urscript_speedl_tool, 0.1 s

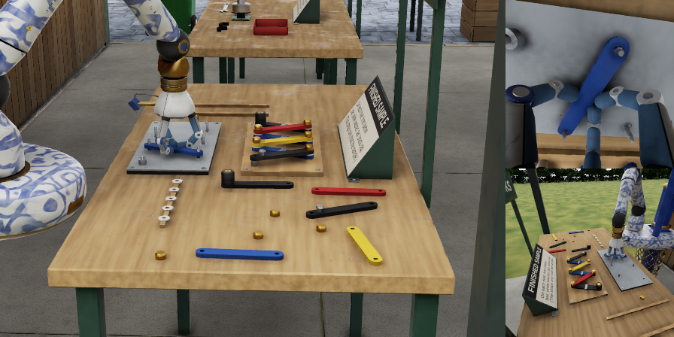R -179 616 1848, -1 100 2, 44 -1 90, 17, tips 0 -23 130, 9 11 129, -6 11 129. Base. Camera 1491, 0 34 94, 100 0 0

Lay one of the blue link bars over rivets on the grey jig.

speedl(in_tool([0.001, -0.001, 0.021, 0.00, 0.00, 0.00]), a=5)
rq_move(250)
set_thumb([0.000, 0.000, 0.000])
set_index([0.000, 0.000, 0.000])
set_middle([0.000, 0.000, 0.000])
set_base([0.000, 0.000, 0.00])
